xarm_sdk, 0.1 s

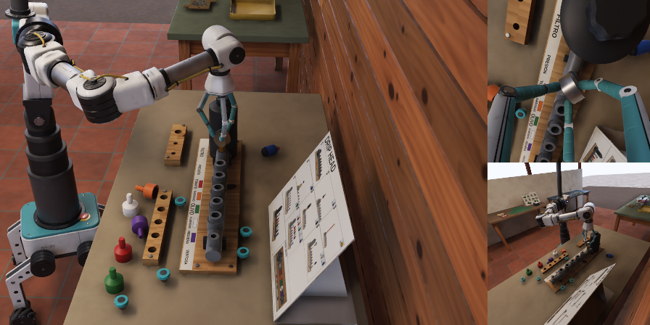R 527 -468 152, 0 0 -100, 85 -53 0, 29, tips 0 -20 200, 21 11 200, -17 10 200. Base. Camera 132 -1836 1024, 27 78 -56, 95 -31 2
arm.set_servo_cartesian([526.6, -468.0, 152.2, 179.9, 0.0, 58.1])
arm.set_gripper_position(140)
arm.move_thumb(0.0, -19.6, 199.7)
arm.move_index(20.8, 11.4, 199.8)
arm.move_middle(-16.5, 9.5, 199.7)
base.move(0.0, 0.0, 0.0)

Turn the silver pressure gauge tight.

arm.set_servo_cartesian([526.6, -464.3, 151.6, 180.0, 0.0, 28.1])
arm.set_gripper_position(0)
arm.move_thumb(0.0, -0.6, 193.7)
arm.move_index(-5.2, -2.6, 190.8)
arm.move_middle(4.5, -2.5, 190.7)
base.move(0.0, 0.1, 0.0)
